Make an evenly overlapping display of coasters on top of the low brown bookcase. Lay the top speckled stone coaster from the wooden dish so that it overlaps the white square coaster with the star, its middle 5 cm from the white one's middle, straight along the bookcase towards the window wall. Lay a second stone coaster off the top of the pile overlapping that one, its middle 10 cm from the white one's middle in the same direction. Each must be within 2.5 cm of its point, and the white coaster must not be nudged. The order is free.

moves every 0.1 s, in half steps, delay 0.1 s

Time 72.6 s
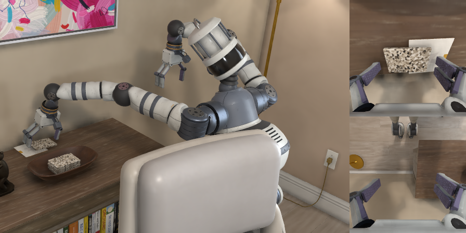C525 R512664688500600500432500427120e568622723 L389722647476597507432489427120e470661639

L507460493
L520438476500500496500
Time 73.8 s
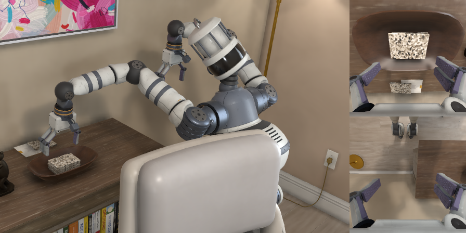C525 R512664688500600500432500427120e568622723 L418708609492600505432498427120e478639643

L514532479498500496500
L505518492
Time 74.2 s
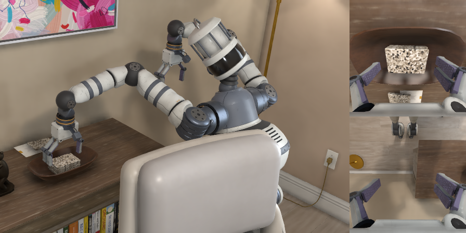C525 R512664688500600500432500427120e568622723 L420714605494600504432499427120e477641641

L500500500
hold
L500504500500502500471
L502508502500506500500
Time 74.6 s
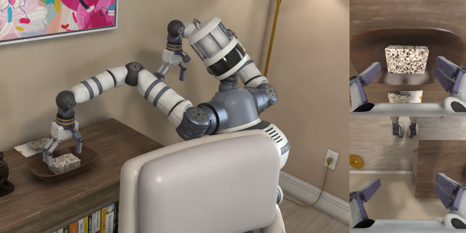C525 R512664688500600500432500427120e568622723 L420714605494600504432499427120e477641641

L504510502500506500500
L504506502500504500500
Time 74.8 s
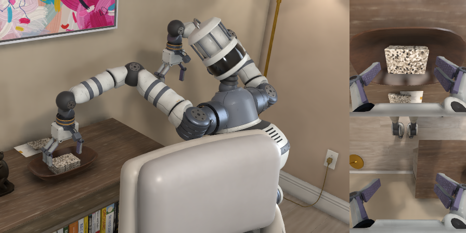C525 R512664688500600500432500427120e568622723 L421714605494600504431499428118e477641641

hold
hold
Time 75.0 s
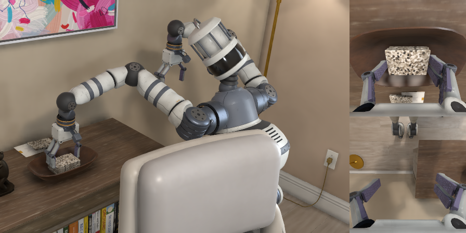C525 R512664688500600500432500427120e568622723 L421715605494600504430499429095e477641642

hold
L500502500500500500494
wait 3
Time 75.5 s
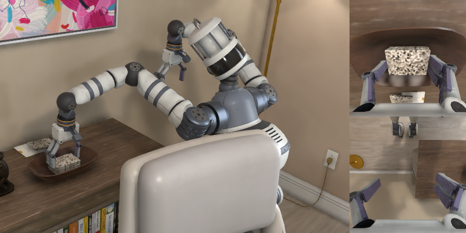C525 R512664688500600500432500427120e568622723 L421715605494600504429499429095e477641642

hold
hold
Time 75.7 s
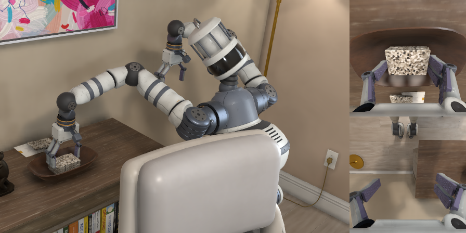C525 R512664688500600500432500427120e568622723 L421715605494600504429499429095e477641642

hold
L498486504
L495470510
L485454533498500502500
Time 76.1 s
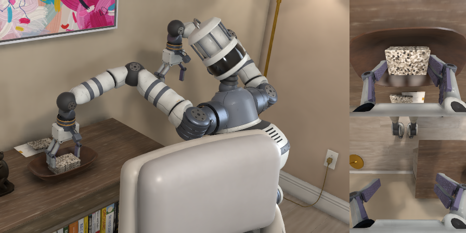C525 R512664688500600500432500427120e568622723 L421714605494600504429499429095e477641642

L474450558496498504500e520498526
L462462581493498505500e517514534
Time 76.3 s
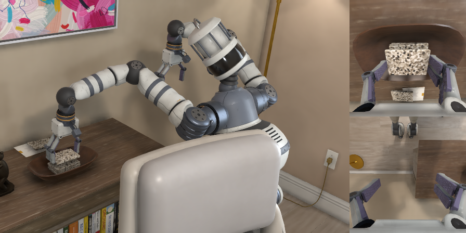C525 R512664688500600500432500427120e568622723 L420710608494600504429498429094e479639642

L457482590493500505500
L455496594495500506500
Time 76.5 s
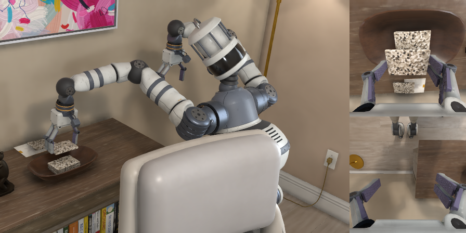C525 R512664688500600500432500427120e568621723 L416705616492600501430495428094e481640646

L457502596495498508500
L457508598495498508500
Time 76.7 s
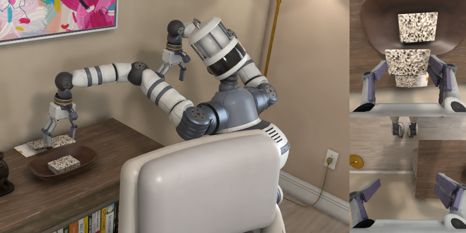C525 R512664688500600500432500427120e568622723 L412704626491600499430493429094e481643648

L457514596495500508500
L455526592497500508500e480548498
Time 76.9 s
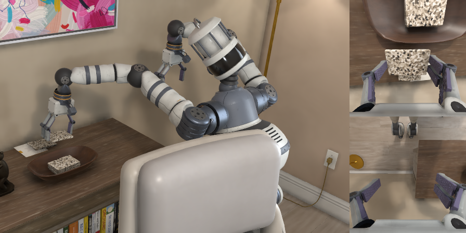C525 R512664688500600500432500427120e568622723 L408705636489599496431489428094e481646649

L458538584497500508500
L470552565497498508500
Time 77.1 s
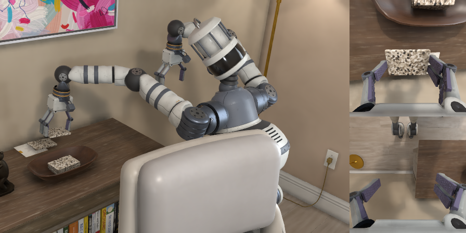C525 R512664688500600500432500427120e568622723 L403707645486599494432486428094e479651649

L478556542499498508500
L488550521500500504500
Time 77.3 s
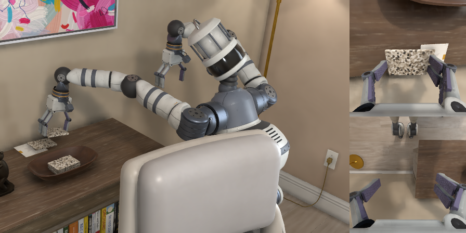C525 R512664688500600500432500427120e568622723 L400712653484598491433483428094e476656648

L493534507
L498516500
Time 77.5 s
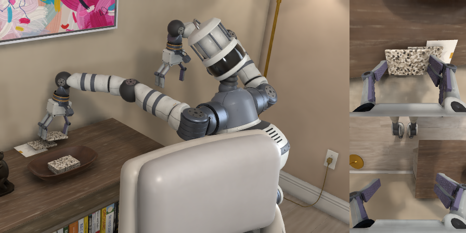C525 R512664688500600500432500427120e568622723 L399718656483598491433482428094e475660647

hold
hold
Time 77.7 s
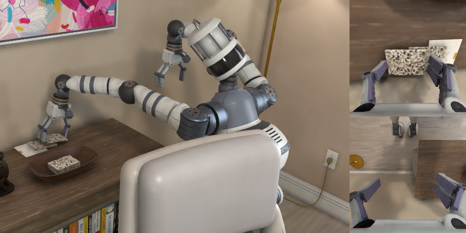C525 R512664688500600500432500427120e568622723 L399720656483598491433482428094e475661647

L500504500
L500508500
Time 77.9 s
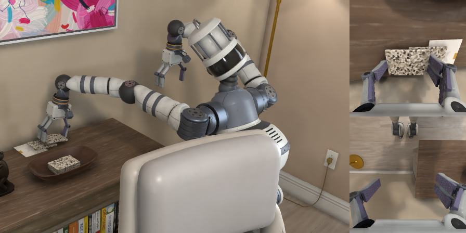C525 R512664688500600500432500427120e568622723 L399720656483598491433482428094e475661647

L500508500
L500506498
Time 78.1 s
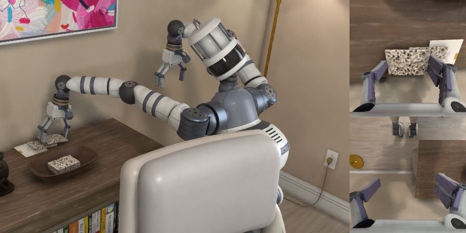C525 R512664688500600500432500427120e568622723 L399721656483598491433482428094e475662647

hold
hold
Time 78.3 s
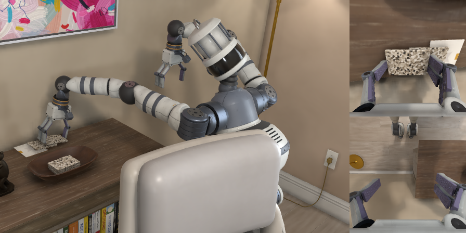C525 R512664688500600500432500427120e568622723 L399721656483598492433482428095e475662647

L500504500500500500525
hold
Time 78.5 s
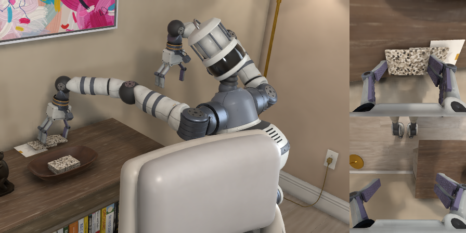C525 R512664688500600500432500427120e568622723 L399721656483598492433482428095e475662647

hold
hold
hold
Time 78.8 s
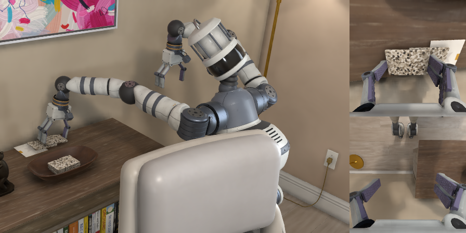C525 R512664688500600500432500427120e568622723 L399721656483598492433482428095e475662647

hold
hold
hold
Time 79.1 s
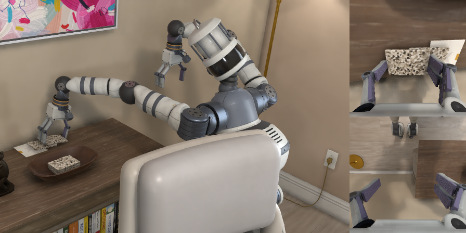C525 R512664688500600500432500427120e568622723 L399721656483598492433482428095e475662647

hold
hold
